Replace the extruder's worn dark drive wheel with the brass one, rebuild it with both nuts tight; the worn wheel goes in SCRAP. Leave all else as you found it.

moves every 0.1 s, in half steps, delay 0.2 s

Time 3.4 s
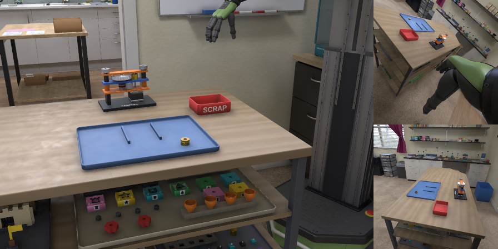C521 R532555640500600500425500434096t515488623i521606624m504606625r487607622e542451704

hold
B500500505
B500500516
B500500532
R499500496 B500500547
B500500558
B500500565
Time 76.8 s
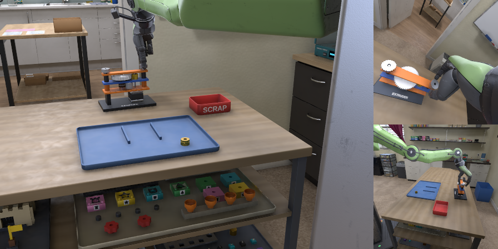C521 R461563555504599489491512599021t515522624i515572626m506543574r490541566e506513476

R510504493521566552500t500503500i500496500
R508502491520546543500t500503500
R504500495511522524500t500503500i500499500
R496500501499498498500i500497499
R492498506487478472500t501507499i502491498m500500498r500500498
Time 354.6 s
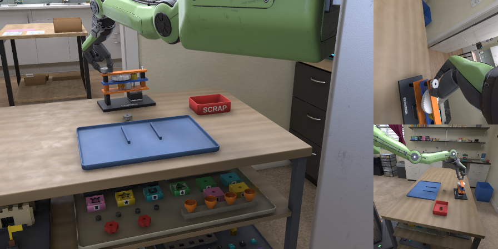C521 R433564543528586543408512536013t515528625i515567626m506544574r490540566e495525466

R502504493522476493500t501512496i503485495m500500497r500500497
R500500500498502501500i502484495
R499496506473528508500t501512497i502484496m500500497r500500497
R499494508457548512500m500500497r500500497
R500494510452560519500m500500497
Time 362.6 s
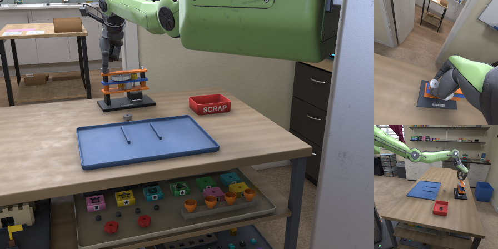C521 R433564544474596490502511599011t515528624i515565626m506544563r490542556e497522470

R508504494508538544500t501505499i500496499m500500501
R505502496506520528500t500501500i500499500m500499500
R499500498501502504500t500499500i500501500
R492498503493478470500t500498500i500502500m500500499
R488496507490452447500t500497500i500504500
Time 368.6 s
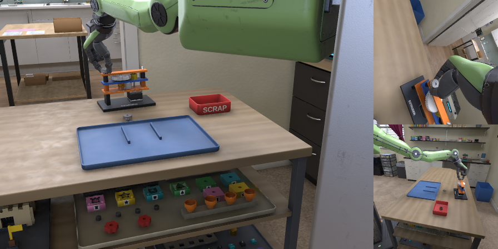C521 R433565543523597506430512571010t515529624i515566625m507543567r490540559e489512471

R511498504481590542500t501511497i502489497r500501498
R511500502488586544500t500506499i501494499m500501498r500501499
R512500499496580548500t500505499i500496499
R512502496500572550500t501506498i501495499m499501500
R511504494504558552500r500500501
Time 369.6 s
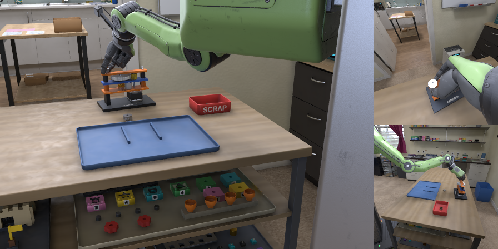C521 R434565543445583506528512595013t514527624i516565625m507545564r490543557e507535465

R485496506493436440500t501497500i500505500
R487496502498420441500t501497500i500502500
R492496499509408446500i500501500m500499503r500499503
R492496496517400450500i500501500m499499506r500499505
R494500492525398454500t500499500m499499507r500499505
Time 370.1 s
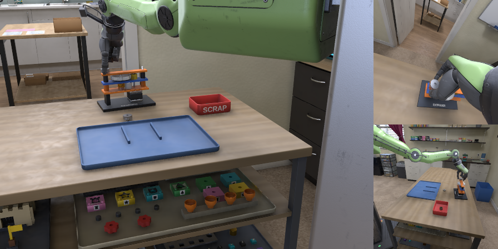C521 R433564544497599487471511595019t515523624i515570625m507544564r490542557e492513472

R493502490535402456500t500504500i500497500m499500508r500499507
R496506488543408460500
R499504486548418467500t500504500i500496500
R502504486551428474500t500504500i500496500
R504506489553438480500i500501500
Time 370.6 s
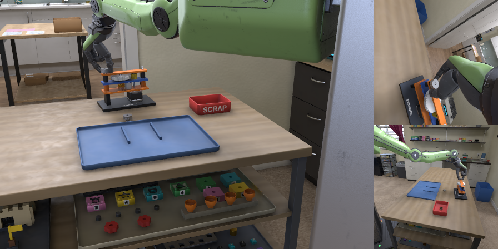C521 R433564543529589535410512543015t515526624i515568625m506543574r490540565e493523467

R504504492537462490500t500499500i500499500
R502502496516484495500t500503499i501494499m500500499
Rt501507498i502488497m500500497r500500497
Rt501512497i502484496
Rm500500497r500500497
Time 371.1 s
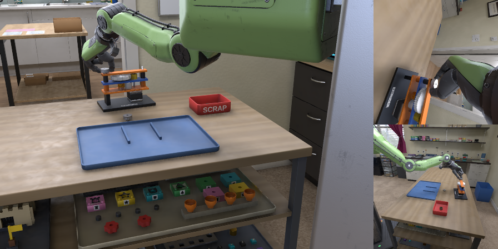C521 R433564542520572566402512516012t515529624i515568626m506543574r490540566e501535462

Rt501507498i501491498m500500497r500500497
R502500499498502501500t501509498i502489497m500500497
R500498503484518505500t501510497i502487496m500500497r500500497
R498498507464536509500t501511497i502486496m500500497r500501497
R499496508454552515500m500500497
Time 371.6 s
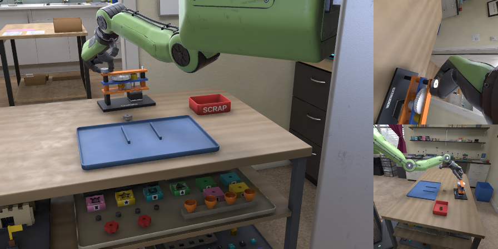C521 R433565543521574564402512518011t515530624i515567625m506544569r490540561e501535462

R500496510451564522500t501509498i501489498m500500497r500501498
R501496512453572528500t502508498i501491498m500500497r500501498
R504498512458580531500t502507498i501493498m500501498
R507498510465586536500t502504499i500496499r500501499
R509500508473590540500m500501500
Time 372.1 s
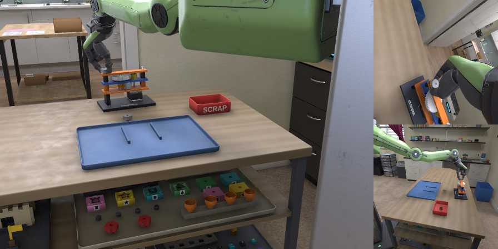C521 R433564543523597507429512570011t515529624i516566625m506544564r490542557e489511471

R509500506481590542500m500500501r500500501
R511500502488588544500
R512502499495580546500t502507499i501494499
R510502497500572550500t502506499i501495499
R509504496504558552500t502508498i501494499
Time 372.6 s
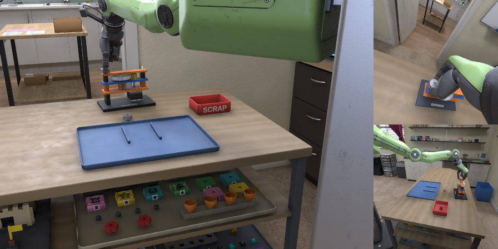C521 R433565544482598487491512599012t515529624i515566625m506544564r490542557e493516471

R508504494507544550500t502507498i500495499r500500499
R505502496506526535500t501503500i500499500r500500499
R500502500t501499500i500501500r500500501
R492500503497484480500t501497500i500502500r500500501
R488498507491460452500t501496500i500504500
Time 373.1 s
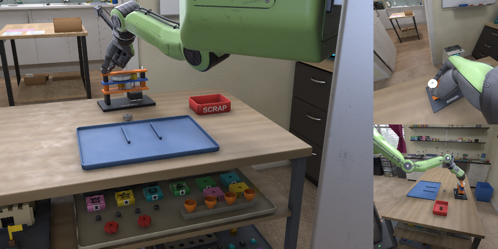C521 R434565543444583506528512595012t513528624i516565625m506544564r490542557e507535465

R485496506493438440500i500504500
R486496505497420440500i500502500
R490496500506408445500t501498500i500502500m500499504r500499503
R492496496516402451500t501498500m500500506r500499505
R494500492525400454500m500500506r500499506
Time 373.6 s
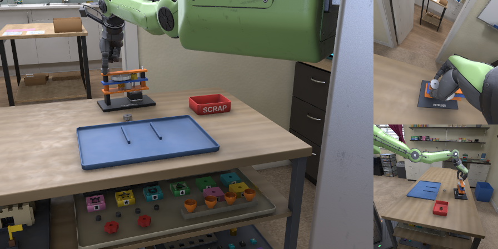C521 R433564544496599487473512595018t514524624i516570625m506544565r490542558e491513472

R494502489535402456500t500503500i499498500m500500507r500499506
R496504488543408460500t500504500i499496500
R499504488548416467500m500500503
R502506486552426473500t500503500i500496500
R505506486553436480500t500503500i501500500
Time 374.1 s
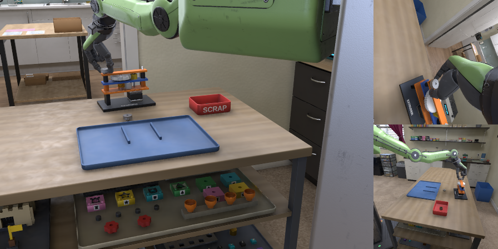C521 R433564543528590534411511544015t515526624i515568625m506543574r490540566e493522467

R504504492538460487500i500501500
R502502496516484495500t501500500i500496499
R500500503490510503500t501504499i501490498m500500498r500500498
R498498507466534508500t501510497i502485496m500500497r500500497
R497494510455550514500t501511497i502484496m500500497r500500497
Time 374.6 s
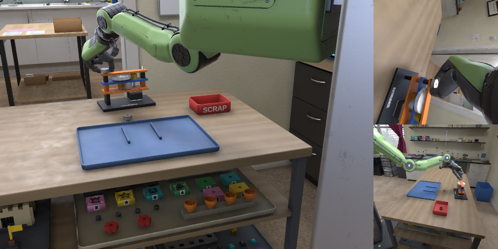C521 R433565542522576562403512520012t515529624i515568625m506544574r490540566e500533462

R501496512453562520500t501511497m500500497r500500497
R504496512453572528500t502512497i502487497m500500497r500500497
R506496511457580532500i502488497m500500497r500500497
R507498510463586538500m500500497r500500497
R509498508472590539500
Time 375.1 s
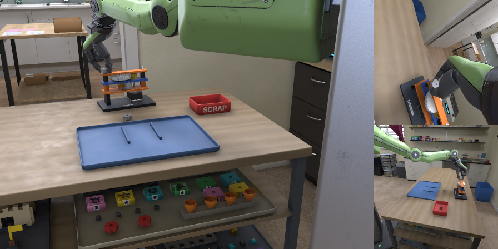C521 R432565543523597508428512569010t515530624i516566625m507544569r490540561e489513470

R512500506478590541500m500500497r500501497
R512500503487588542500
R512500499493582548500m500500497
R512502496500574550500t503513496r500501499
R514504495504560552500
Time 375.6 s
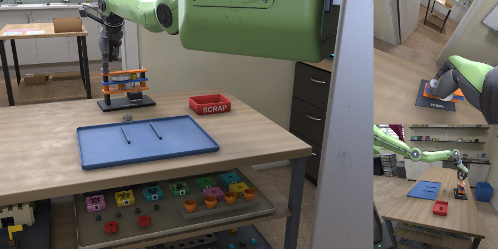C521 R433564544483598487490512599011t514529624i516565625m507544565r490541557e493516471

R511504494507546550500t504511497i501490497m500501499
R505502496506528535500t501505499i500497499
R502502499503512518500t500499500i500501500m500500501r500499500
Rt500498500i500503500
Rt500497500i500504500
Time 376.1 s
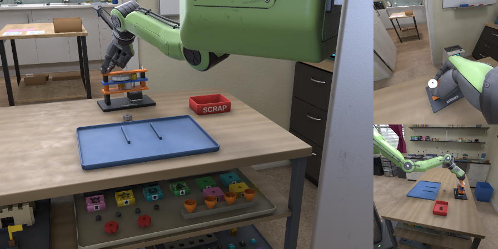C521 R434565543444582507528512595012t513528624i516565625m507545563r490542556e508535465

Rt500496500i500505500
hold
Rt501497500i500501500m500499503r500500503
R496498501496490485500i500501500m500499506r500499505
R491496504492478469500m500500506r500499506
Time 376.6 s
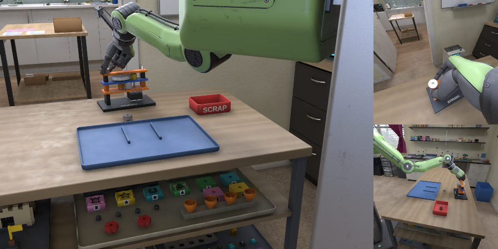C521 R434565543443582507528512595018t513524624i516570625m507544565r490541556e508535465

R488494507491460454500t501499500m500500506r500499506
R489496506493442448500
R490496503500428450500r500500503
R493498500507420452500i499500501m500500501
R493498498510418457500
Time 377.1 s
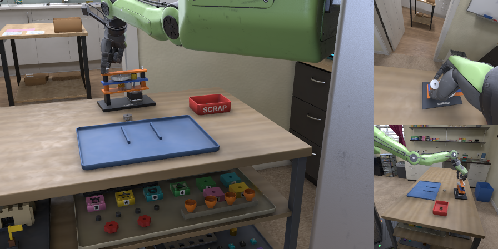C521 R433565544478597488497512599020t515522624i516571625m507543573r490540565e496522470

R494498495515420464500t500501500
R494500495517432470500t500504501i500494500
R496502495518446477500i500493500
R499500498512468486500t500504500i500493499
Rt500505500
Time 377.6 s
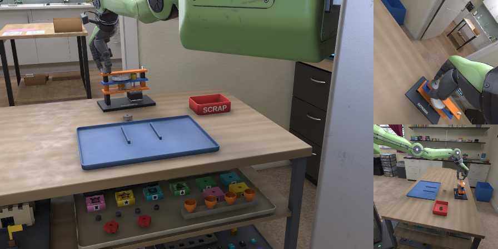C521 R432564543521598502434512574015t515525625i515567626m507543574r490540566e489510471

R500500500t501505499i501493499
Rt501511497i502487497m500501498r500501498
R500500497500500500500t501517494i503480493m500500497r500500497
R500500497500502500500t502518494i504479493m500500497
R501500502493520508500t502519494i504478492m500500497r500500497
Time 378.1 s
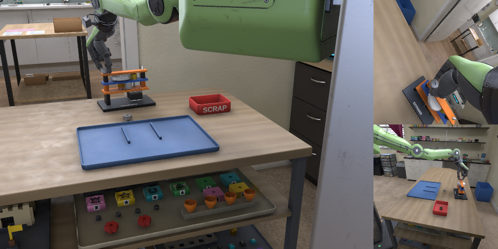C521 R433564544523597505430512571010t515529624i515565626m507544572r490541564e489510471

R504498502486542518500m500500497r500500497
R504498502482560526500m500500497
R507500502482572533500m500500497r500500497
R511500502488578537500
R512500499492576539500t508520494i502480493m500500497r500501497
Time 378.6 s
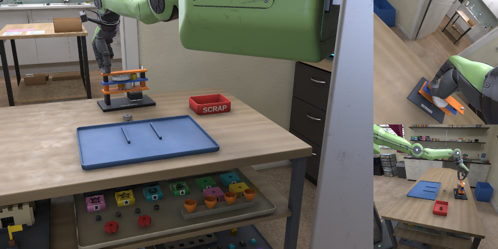C521 R433565544502599488463512592010t511529624i516564625m507544567r490540560e490511472

R510500497494568539500
R509502496499556538500t508517495i502483494m500500498
R509500496500536527500t503507498i501493498m500500501r500500501
Rt500499500i501500500r500499501
R493498500500478483500t499498500i501502500
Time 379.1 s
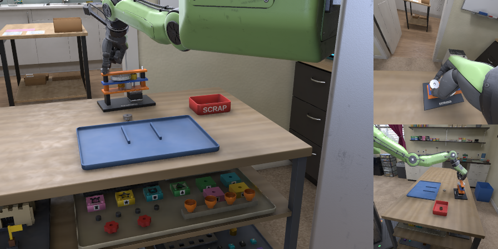C521 R434565544463593494514512598010t512529624i516564625m507544564r490541557e500526469

R488498504498446461500t499496500i501503500
R487498502502428453500t499496500i500504500
R490498500508422457500t502495500i500505500m500500503r500500503
R496498498507446472500t503497501i499504500m500500506r500500505
Rt504498501i499502500m499500506r500500505
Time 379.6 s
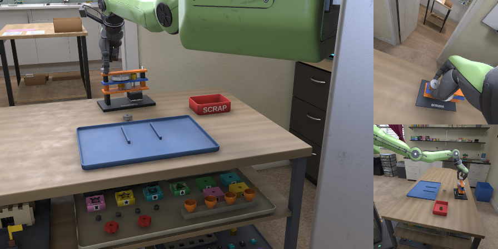C521 R433565544498599487470512595017t511524624i516569625m507544566r490540559e491512472

Rm499500505r500500505
R500500500500500500500
Rm500500502
hold
R500498500
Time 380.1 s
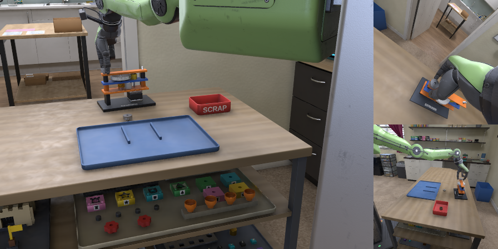C521 R433565544504599488462513592020t514522625i516571625m506543574r490540566e490510472

R500488500
R500476500
R502468496500502500500
R506466491501504502500
R514478482503506500500
R521494472503508500500
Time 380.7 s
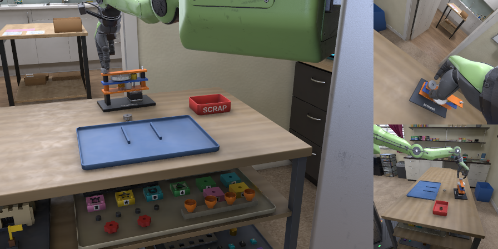C521 R433560543503599488463512592020t514522625i516571625m506543574r490540566e491511472

R527508462504508502500
R529514456506506501500
R534532449506502501500
R538552444506500501500
R540566440506498501500
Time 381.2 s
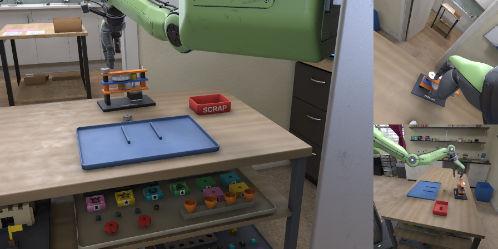C521 R440560534501600493468507595020t514522625i516571625m506543574r490540566e503531466

R542570436506494501500
R537568442506492501500
R530560453504490502500
R519550468503492500500
R508536484501494502500
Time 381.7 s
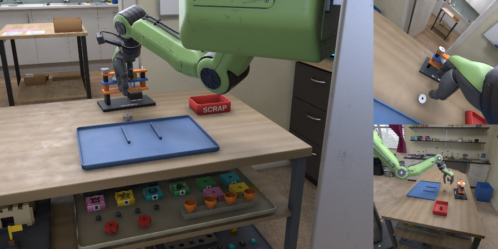C521 R451577519500600499464501593020t514522625i516571625m506543574r490540566e521549454

R501520494
hold
R499500498
hold
hold
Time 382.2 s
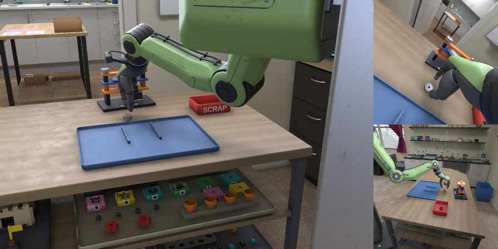C521 R453584515500600500461500592020t514522625i516571625m506543574r490540566e523551452

hold
R500510500500498500500
R499522498
R500530497499496498500
R500534497t501506500i500496500
R500530500500496500500i500495500
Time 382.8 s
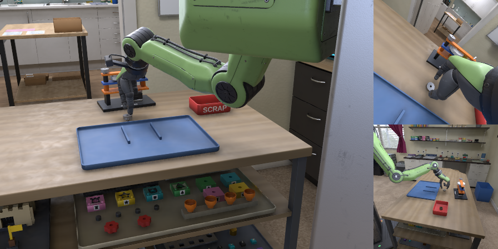C521 R453588515500600500459500591020t514522625i516571625m506543574r490540566e523551451

R500518500t500506500
R500508500t500505500i499495500
Rt500505500i500495500
Rt500506500i500497500
Rt501505498i501494498
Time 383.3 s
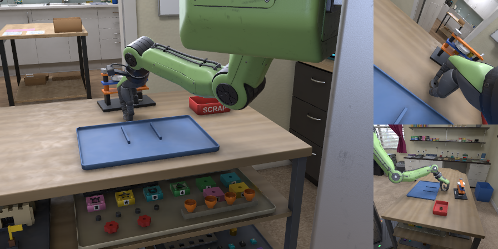C521 R453592515500600500458500591011t515529625i515567626m506543574r490540566e524552450

Rt501510497i502489497m500500497r500500498
R501502502t501515495i502484495r500500497
R501492502500502500500i502486496m500500497
R501478502i502486496m500500497r500500497
R501456502500504500500m500500497r500500497
R502440506500508500500t502515496m500500497
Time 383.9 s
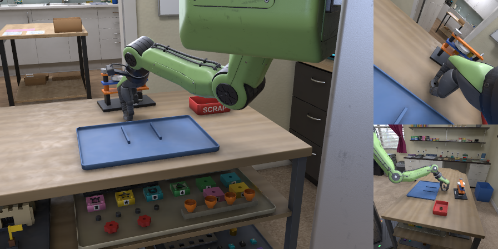C521 R453591515500600500458500591010t515530624i515565625m506543571r490540563e524552451

R503432528500514500500m500500497r500500497
R507430552500520500500
R512432569500522500500m500500497r500501497
R514436575500522500500
R515436576500522500500
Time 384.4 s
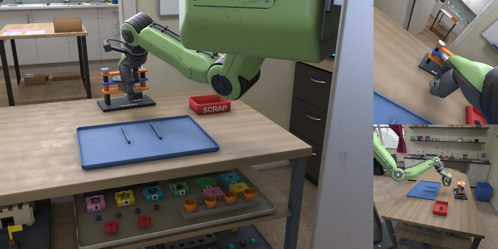C521 R454574523500600500470500595010t515530624i516565625m506543566r490540559e520545460

R516436578500518500500m500501498r500501499
R517448582502514499500
R518464584500510500500
R514484569500508500500m500501499r499501499
R511496552
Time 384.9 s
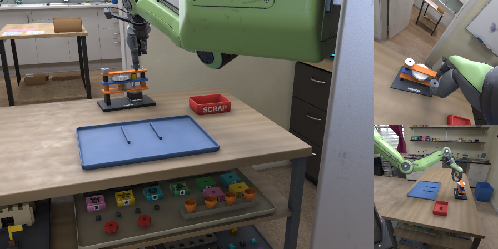C521 R458559545500600500487500599010t515530624i516565625m506544563r490542556e512529473

R506508528
R503512510
R501512502
R502510499
hold
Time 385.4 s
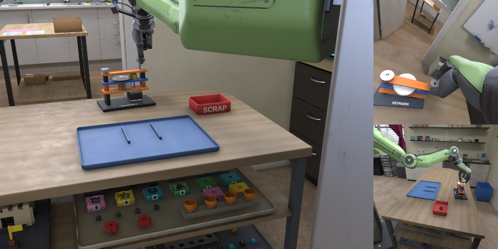C521 R460559555500600499489501599011t515530624i516565625m506545562r489543556e510524475

hold
hold
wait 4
R501502502503498500500
R504504502
R505504504503500500500
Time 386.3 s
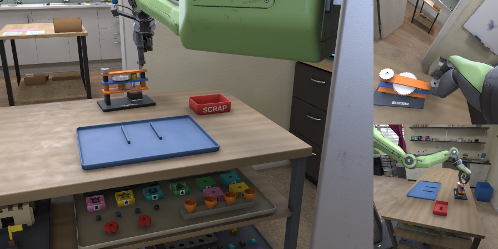C521 R460560555500600500489500599011t515530624i516565625m506545562r489543556e511525475

R502504503
R501504502
R501504502
R501504502t503515496
R500506500
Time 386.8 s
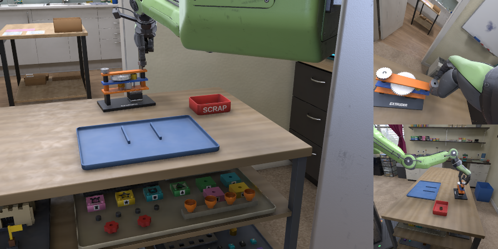C521 R461561556500600502489498599011t515530624i516565625m506545562r489543556e512526475

R498508501
R498510501
R498512501
R500508500
R500502500500498500500
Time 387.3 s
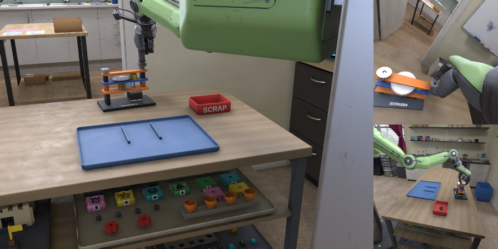C521 R461563556500600502488498599011t516529625i516565625m506545562r489543556e512526475

hold
R500502500500500500500
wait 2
Rt501508498i501493498
Rt499500500i500499500
Rt500498500i500501500
